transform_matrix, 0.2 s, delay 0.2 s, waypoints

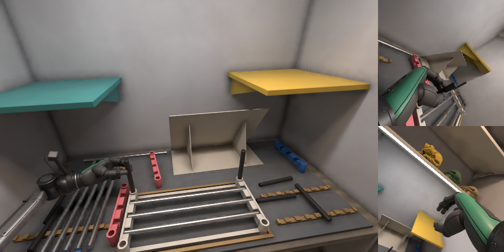R 359 -100 784, 56 31 -77, 67 37 64, 27, tips 15 26 124, 24 68 125, 6 68 125, -10 40 67, -21 39 59. L 446 408 155, 18 -98 0, -98 -18 8, 9, tips 14 -35 124, 23 -58 125, 6 -60 125, -10 -42 57, -21 -41 52. Base. Head 22 23. Camera 115 35 533, 83 35 -44, 38 -93 -2
right matrix: -0.482 0.673 0.561 0.359 0.876 0.372 0.306 -0.100 -0.003 0.639 -0.769 0.784; gripper: 0.027; thumb: 0.015 0.026 0.124; index: 0.024 0.068 0.125; middle: 0.006 0.068 0.125; ring: -0.010 0.040 0.067; little: -0.021 0.039 0.059
left matrix: 0.076 -0.981 0.181 0.446 0.016 -0.181 -0.983 0.408 0.997 0.078 0.002 0.155; gripper: 0.009; thumb: 0.014 -0.035 0.124; index: 0.023 -0.058 0.125; middle: 0.006 -0.060 0.125; ring: -0.010 -0.042 0.057; little: -0.021 -0.041 0.052
base: 0.000 0.000 0.000
head: 0.389 0.398

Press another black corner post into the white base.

right matrix: -0.476 0.681 0.556 0.358 0.879 0.367 0.304 -0.101 0.003 0.634 -0.773 0.784; gripper: 0.026; index: 0.024 0.067 0.125; ring: -0.010 0.040 0.066
left matrix: 0.072 -0.981 0.180 0.446 0.016 -0.180 -0.984 0.408 0.997 0.074 0.003 0.139; gripper: 0.000; thumb: 0.023 -0.087 0.087; index: 0.018 -0.029 0.109; middle: 0.004 -0.031 0.107; ring: -0.010 -0.043 0.056; little: -0.021 -0.042 0.051
